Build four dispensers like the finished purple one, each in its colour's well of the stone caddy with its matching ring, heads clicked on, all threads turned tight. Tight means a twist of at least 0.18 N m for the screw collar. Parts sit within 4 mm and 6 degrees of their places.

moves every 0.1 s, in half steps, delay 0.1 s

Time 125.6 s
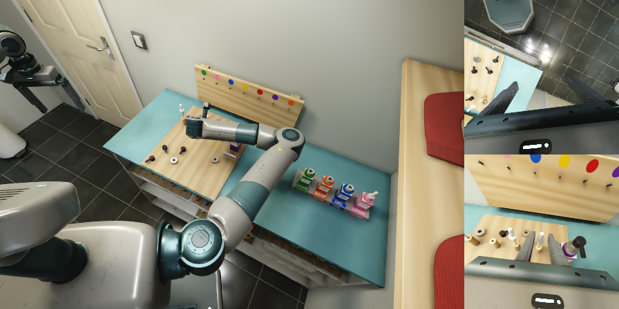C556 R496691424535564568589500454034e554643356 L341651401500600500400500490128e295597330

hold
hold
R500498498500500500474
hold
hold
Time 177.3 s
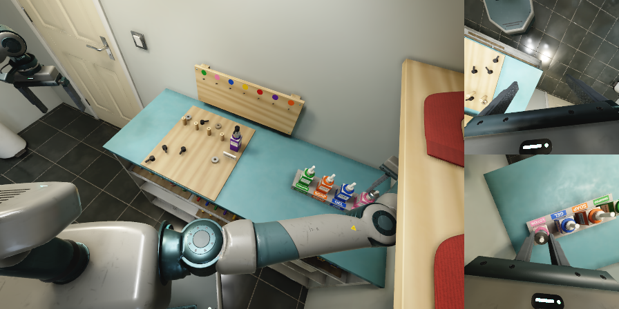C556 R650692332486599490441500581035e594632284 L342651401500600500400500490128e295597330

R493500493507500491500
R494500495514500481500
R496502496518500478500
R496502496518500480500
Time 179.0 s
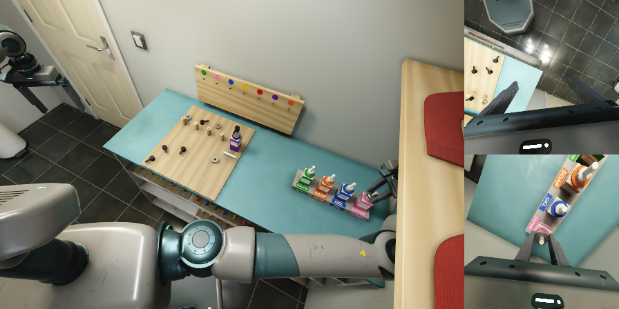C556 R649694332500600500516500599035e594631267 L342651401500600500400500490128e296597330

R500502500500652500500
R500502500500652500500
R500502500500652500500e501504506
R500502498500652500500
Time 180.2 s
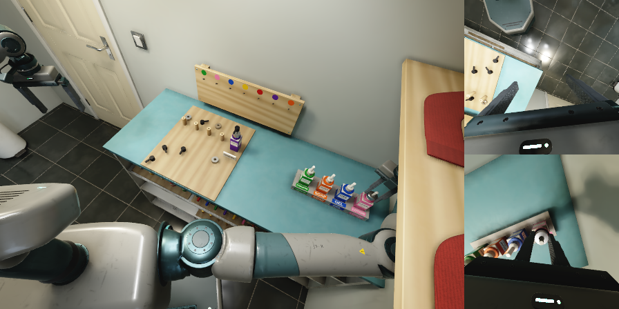C556 R650694332500600500545500411035e594631268 L341651401500600500400500490128e296597330

R500502496498652500500e500504504
R498502496498652500500
R498502496498652500500
R498502496500652500500
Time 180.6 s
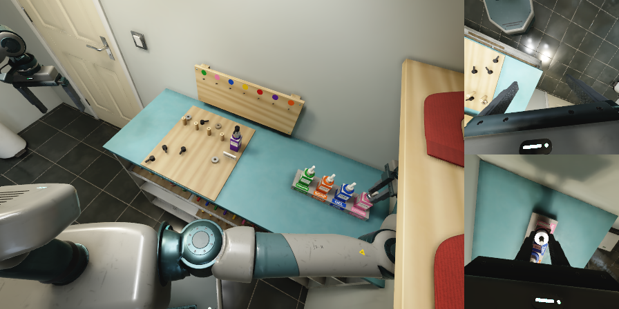C556 R650694332500600500463500407035e594632268 L341651401500600500400500490128e296597330

R498502496500654500500e502504502
R498502496500654500500
R498502496498654500500
R498502496500650500500
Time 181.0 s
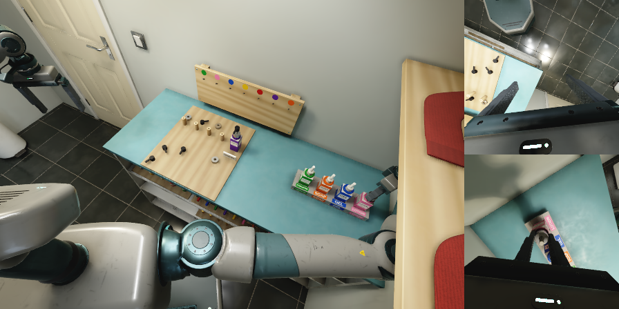C556 R650694332500600500403500476035e594632267 L342651401500600500400500490128e296597330

R498502498500618500500
R498502496500574500500
hold
hold
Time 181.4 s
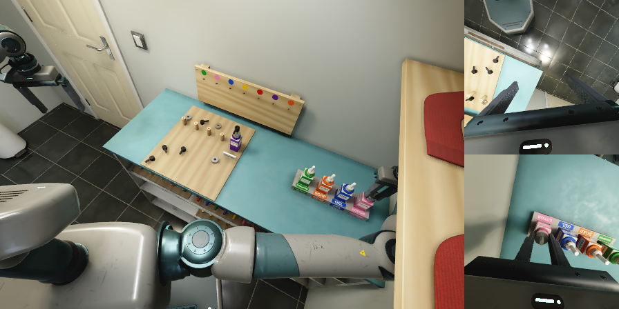C556 R650694332500600500405500532035e594631267 L341651401500600500400500490128e296597330

hold
hold
R498498498498498500511
R500498500498490500500e499508508
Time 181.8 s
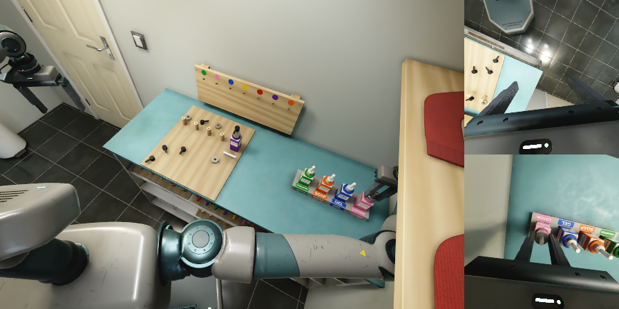C556 R650694332500600500407500538035e594631267 L342651401500600500400500490128e296597330

R500496500500452500500
R498494500500410500500
R496494498500376500500
R496496498500360500500e501502506
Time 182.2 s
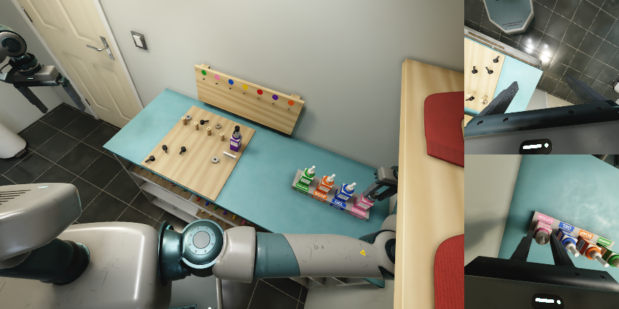C556 R650694332500600500402500517046e594632267 L342651401500600500400500490128e296597330

R498498498500352500500
R498498498500350500500
R498498498500348500500
R498496498500348500500e500504502
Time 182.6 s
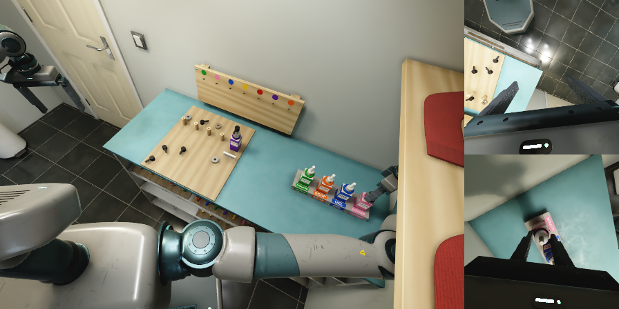C556 R650694332500600500419500442046e594632268 L342651401500600500400500490128e296597330

R498496498500348500500
R498496498502348500500
R498498498500350500500
R498498498500350500500e500502502
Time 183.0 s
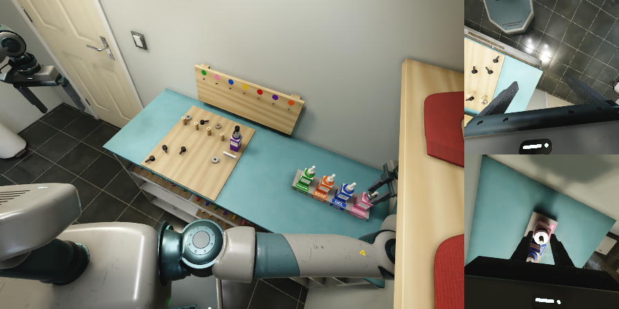C556 R650694332500600500500500400046e594631267 L342651401500600500400500490128e296597330

R498498498500348500500
R498498498500348500500
R498496498500348500500
R498496498500348500500e501502506
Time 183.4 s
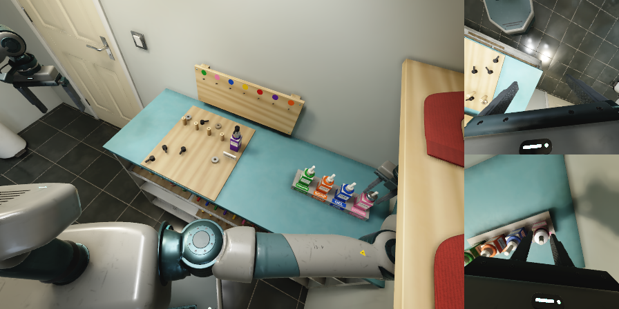C556 R650694332500600500567500426046e594631267 L342651401500600500400500490128e296597330

R498496498500348500500
R498498498500348502500
R498498498500350502500
R498498498500350500500e502504504
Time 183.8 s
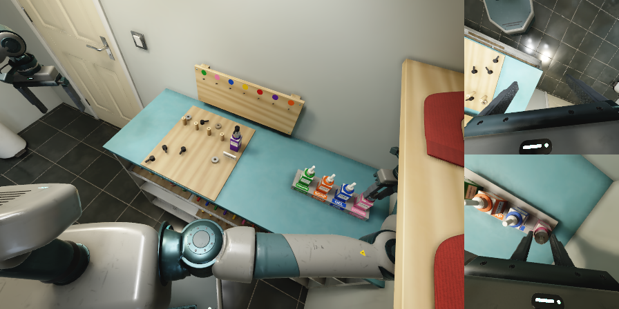C556 R650694332500600500600500501046e594631267 L342651401500600500400500490128e296597330

R498496498500348500500
R498496498500348500500
R498498498500348500500
R498498498500348500500e501502506
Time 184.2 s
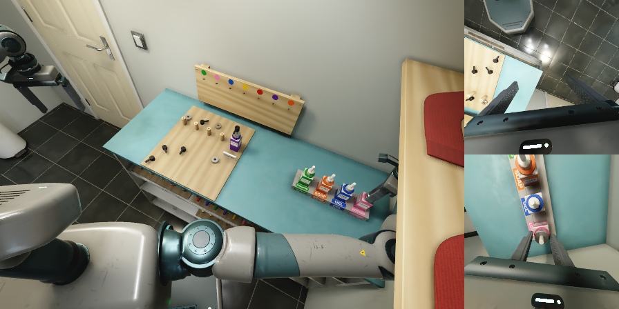C556 R650694332500600500558500582046e594631267 L342651401500600500400500490128e296597330

R498498498500348500500
R498496498500356500500
R498496498500396500500
R498496498500440500500
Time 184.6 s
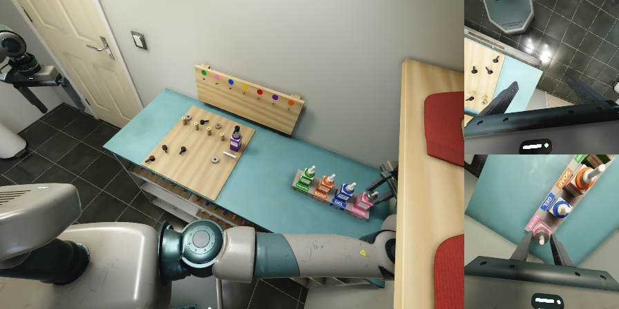C556 R650694332500600500489500599046e594631267 L342651401500600500400500490128e296597330

hold
hold
hold
hold
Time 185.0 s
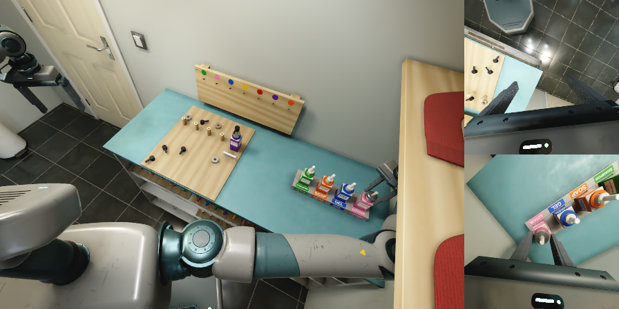C556 R650694332500600500463500593046e594631267 L342651401500600500400500490128e296597330

R496498498500504500484
R496498498500516500500
R498498498500554500500e501508506
R498498498500596500500
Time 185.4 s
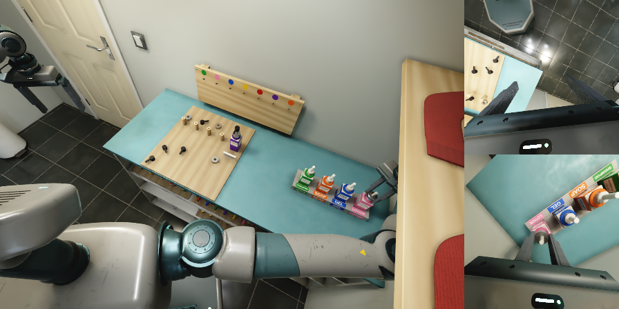C556 R650694332500600500468500595035e594631267 L342651401500600500400500490128e296597330

R498500498500628500500
R498500498500642500493
R498498498500648500500e500502504
R498498498500650500500
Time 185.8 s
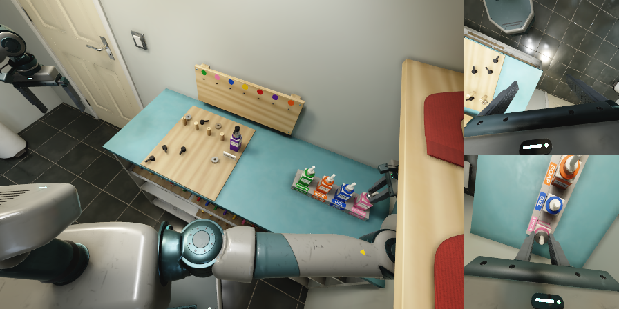C556 R650694332500600499535501594035e594631268 L342651401500600500400500490128e296597330

R498498498500650498504
R498498498500650498500
R498498498500650498500e500506500
R498500498500652498500
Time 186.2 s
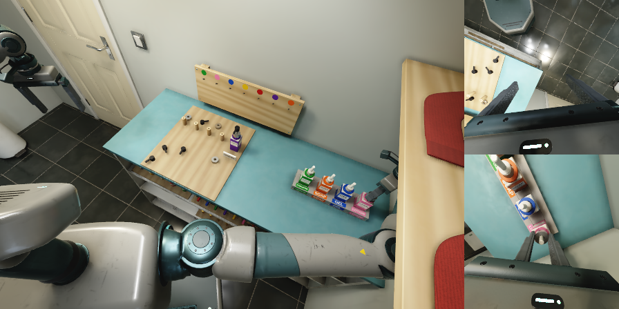C556 R650694332500600499593501538035e594631268 L342651401500600500400500490128e296597330

R498500498500652498500
R500500498500652498500
R500500498500650498500
R500500498500650498500e502502504
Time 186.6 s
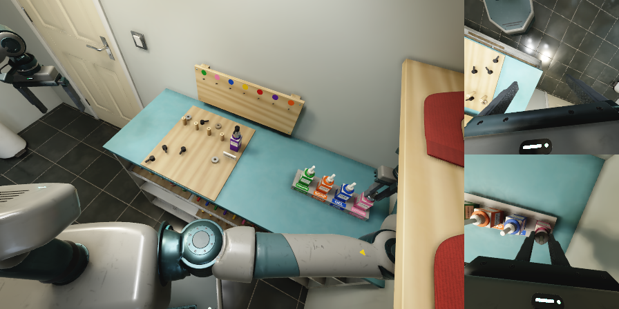C556 R650694332499600500585500447035e594631268 L341651401500600500400500490128e296597330

R500500498500650498500
R500500498500650498500
R498500496500650500500e502504502
R498500496498652500500
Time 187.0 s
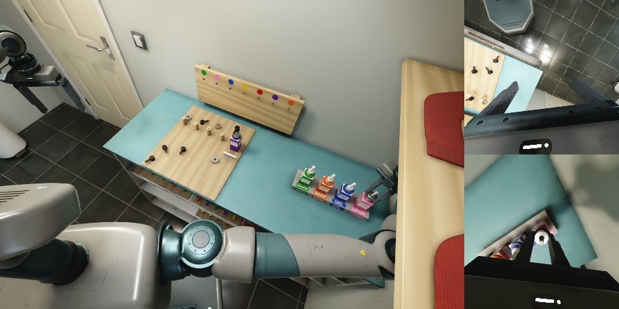C556 R650694332500600500518500402035e594631267 L342651401500600500400500490128e296597330

R498500496498652500500
R498498498498652500500
R498500498498650500500e499502506
R498500496500650500500
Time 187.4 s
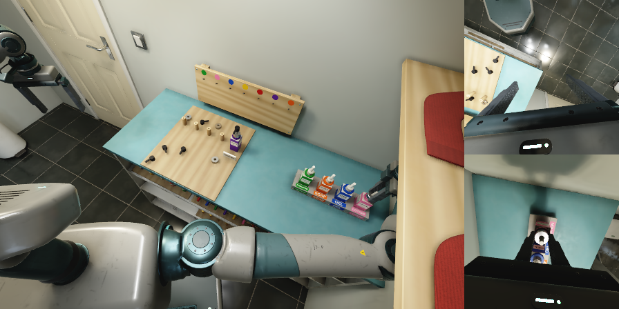C556 R650695332500600500438500421035e594631267 L342651401500600500400500490128e296597330

R498500496500650500500
R498500496500650500500e502504504
R498500498500650500500
R498500498500644502500
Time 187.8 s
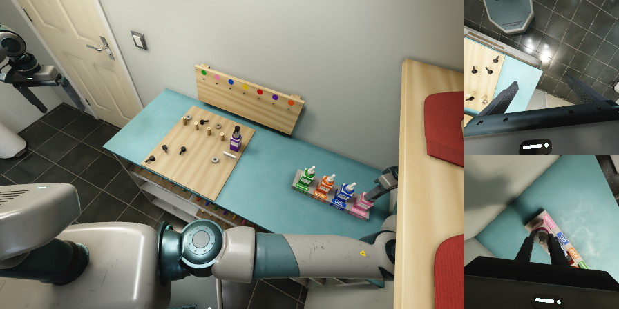C556 R650695332500600500400500493035e594632267 L342651401500600500400500490128e296597330

R498498498500606502500
hold
hold
R496498498500508500500
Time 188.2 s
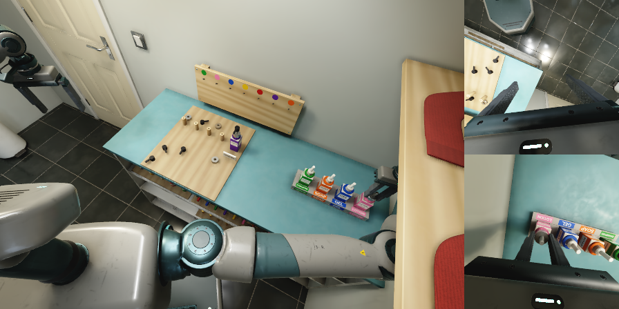C556 R650695332500600500407500537035e594631267 L342651401500600500400500490128e296597330

hold
hold
hold
R498498498500498500511
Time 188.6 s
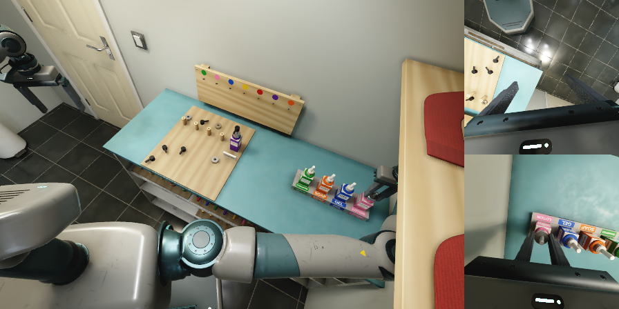C556 R650695332500600500408500538035e594631267 L342651401500600500400500490128e296597330

R498498498500490500500
R498498498500452500500
R498496498500410500500e501506506
R498496498500376500500
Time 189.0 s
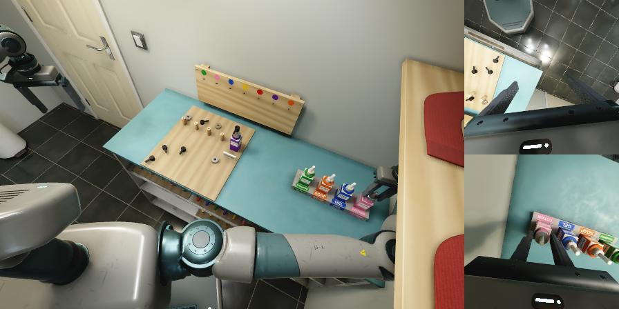C556 R650695332500600500403500525046e594631267 L342651401500600500400500490128e295597330

R498496498500360500500
R498498498500352500500
R498498498500350500500e501502506
R498498498500348500500
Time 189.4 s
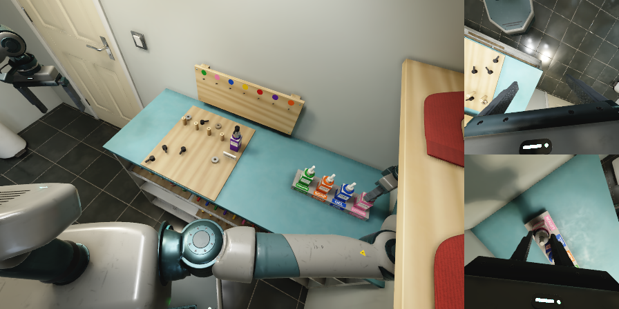C556 R650695332500600500413500451046e594631267 L342651401500600500400500490128e296597330

R498496498500348500500
R498496498500348500500
R498496498500348500500e501504506
R498498498500348500500
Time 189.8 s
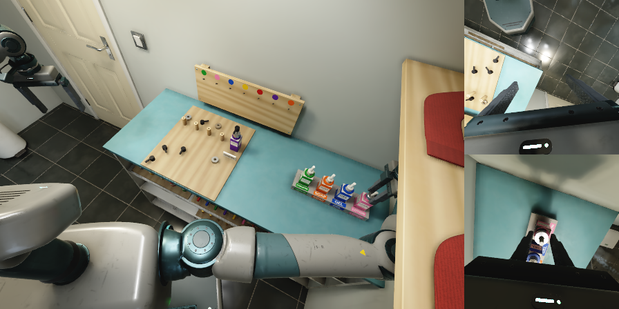C556 R650695332500600500479500402046e594631267 L342651401500600500400500490128e296597330

R498498498500348500500
R498498498500348500500
R498496498500350500500e500504502
R498496498500350500500
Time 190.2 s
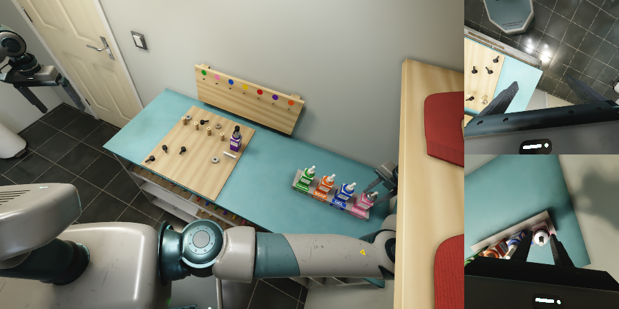C556 R650695332500600499559500419046e594631268 L342651401500600500400500490128e296597330

R498496498500348500500
R498498498500348500500
R498498498500348500500
R498496498500348500500e502504504
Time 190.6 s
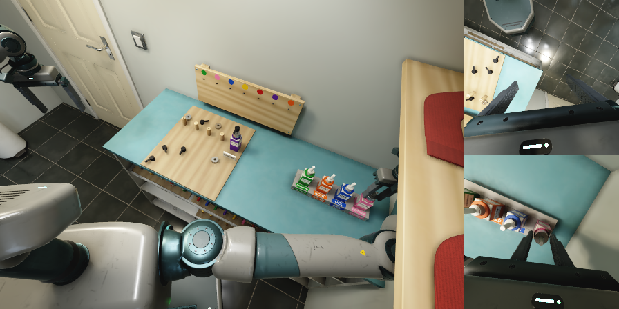C556 R650695332500600500600500500046e594631267 L342651401500600500400500490128e296597330

R498496498500348502500
R498496498500348502500
R498498498500350500500
R498498498500350500500e501502506
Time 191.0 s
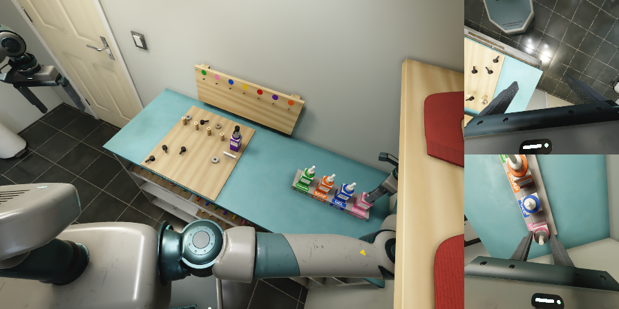C556 R650695332500600500566500575046e594631268 L342651401500600500400500490128e296597330

R498498498500348500500
R498496498500348500500
R498496498500356500500
R498496498500396500500
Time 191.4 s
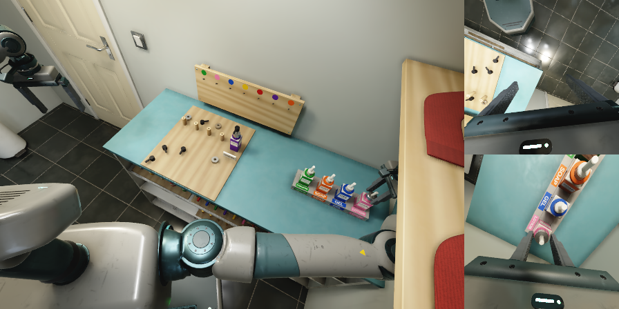C556 R650695332500600500499500600046e594631267 L342651401500600500400500490128e296597330

R498498498500440500500
hold
hold
hold
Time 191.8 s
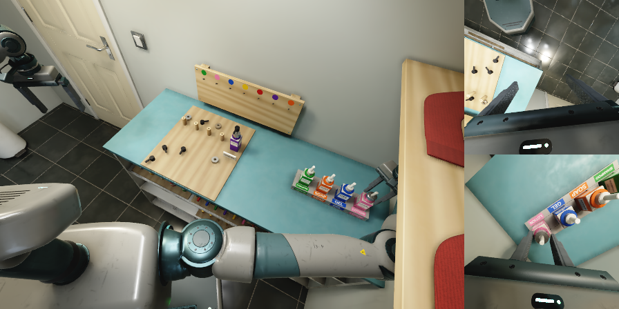C556 R650695332500600500464500593046e594631267 L342651401500600500400500490128e296597330

hold
R498496498500504500484
R496498498500516500500e500506502
R496498498500554500500
R496498498500594500500
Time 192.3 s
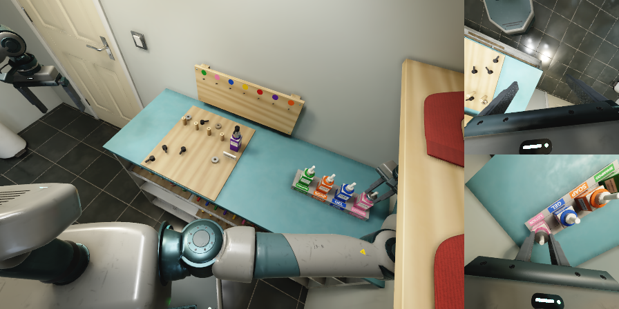C556 R650695332500600500466500594035e594631267 L342651401500600500400500490128e296597330

R498498498500626500493e498504502
R498498498500640500500
R498498498500646500500
R498498498500648500500e500504504
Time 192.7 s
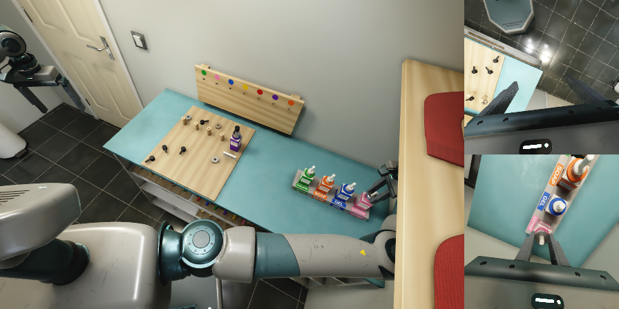C556 R650695332500600499524500597035e594631268 L342651401500600500400500490128e296597330

R498498498502650498504
R498498498500650498500
R498498498500650498500
R498498498500650498500e502502504
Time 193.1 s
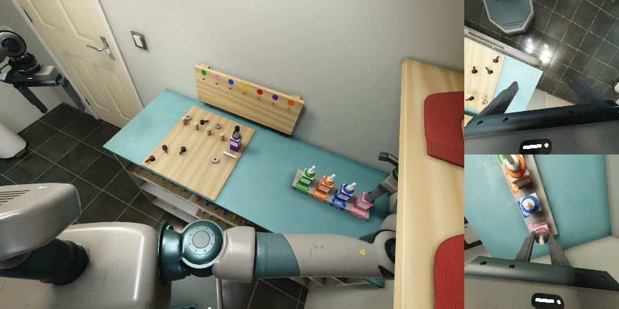C556 R650695332500600500588500548035e594632268 L342651401500600500400500490128e296597330

R498498498500650498500
R498498498500650498500
R500498498500650498500
R500498498500650498500e500502502
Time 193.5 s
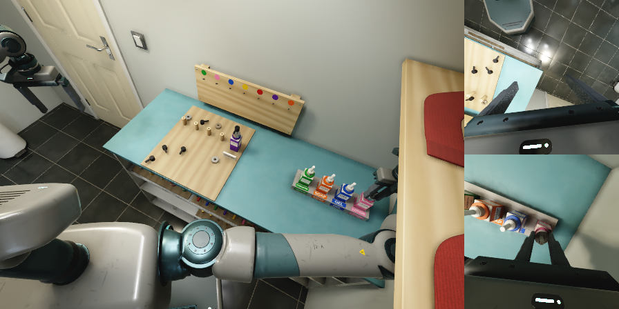C556 R650695332500600499594500467035e594631268 L342651401500600500400500490128e296597330

R500498498500650498500
R500498498500650498500
R500498498500648498500e500506500
R498498498500648498500
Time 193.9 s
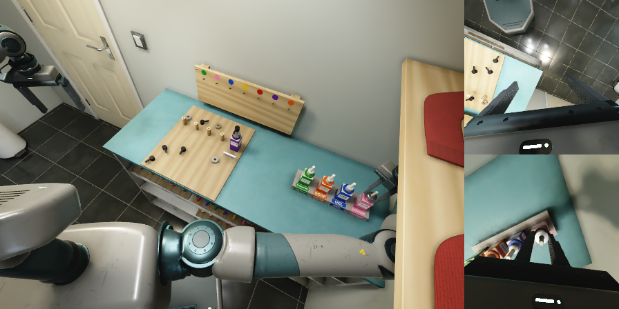C556 R650695332500600500530500405035e594631267 L342651401500600500400500490128e296597330

R498498498500650500500
R498498496500650500500
R498498496500650500500
R498498498500646500500e501502506
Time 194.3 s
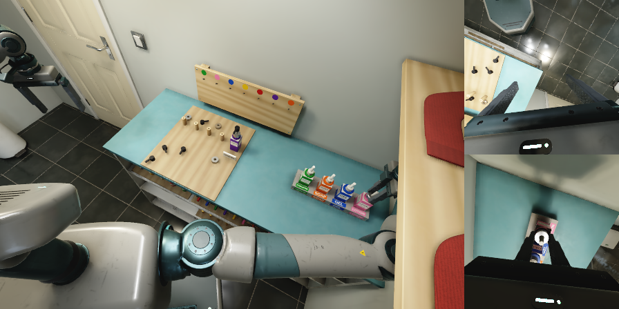C556 R650695332500600500450500414035e594631267 L342651401500600500400500490128e296597330

R498498498498630500500
R498498498500612500500
R498498498500594500500
R498498498500580500500
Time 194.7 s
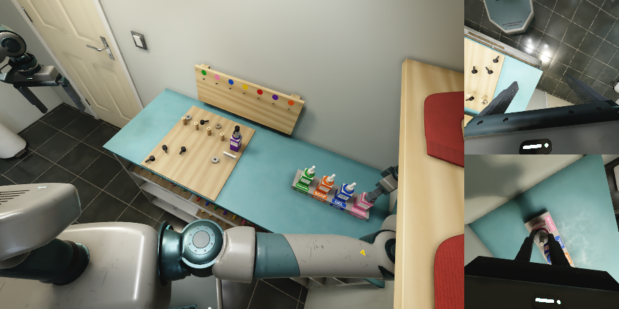C556 R650695332500600500408500460035e594632267 L342651401500600500400500490128e296597330

R498498498500572500500
R498498498500562500500e501506506
R498498498500544500500
hold
